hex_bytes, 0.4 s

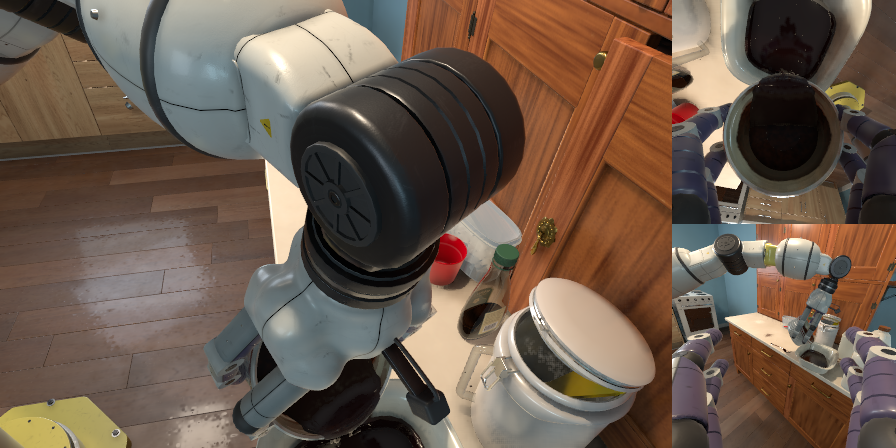R -387 294 -6, 62 11 77, 78 -11 -61, 202, tips 29 -117 235, 29 116 235, -29 116 235, -29 -116 235. L -17 440 266, -15 95 26, -82 2 -57, 152, tips 30 89 234, 29 -89 235, -29 -87 235, -29 85 235. Camera 631, 1 67 74, 100 -1 0

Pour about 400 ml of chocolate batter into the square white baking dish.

8007FF7FE7FF8008000008008008008008008008008008008008008007F580D817805A7B804516800800800800800800800800800800800800
